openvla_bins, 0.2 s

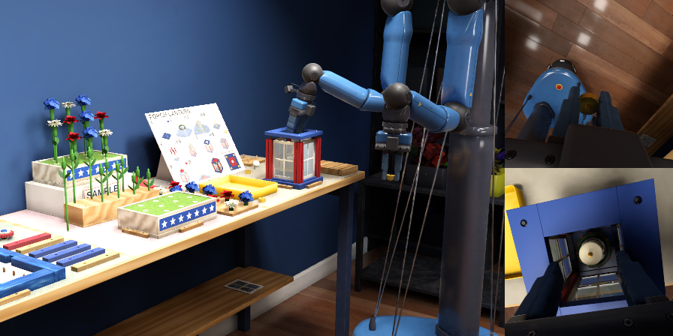R 157 -137 2528, -26 90 34, 58 -13 80, 65. L 390 22 1925, -5 98 17, -96 -9 28, 23. Base. Camera 1425, 0 -98 -21

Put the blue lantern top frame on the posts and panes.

128 133 129 128 128 125 193 128 128 128 128 128 128 1 128 128 128
